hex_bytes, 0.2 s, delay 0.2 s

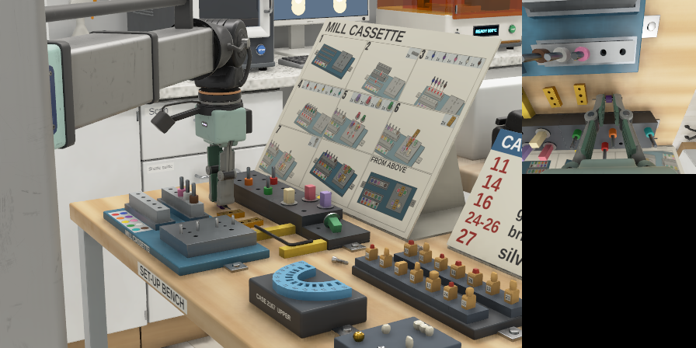R -62 365 1275, 0 100 0, -50 0 87, 14. Camera 390, 0 25 97, 100 1 0

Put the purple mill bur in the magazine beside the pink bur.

8038027A9800800800BF3
